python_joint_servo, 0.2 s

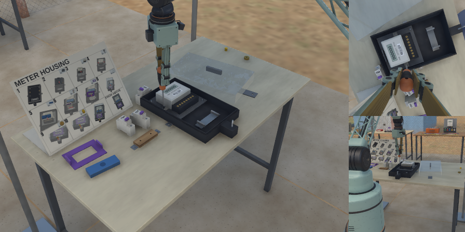R joints -5 47 80 0 53 -57, 935 79 184, 0 0 -100, -88 47 0, 30. Torso joints 158. Camera 82 963 966, 52 -58 -62, -74 -67 0
arm.servo_j([-0.087, 0.827, 1.398, -0.001, 0.917, -0.991])
arm.gripper.move(0.030)
torso.move(0.158)

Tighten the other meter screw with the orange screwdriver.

arm.servo_j([-0.087, 0.830, 1.399, -0.001, 0.914, -0.617])
arm.gripper.move(0.022)
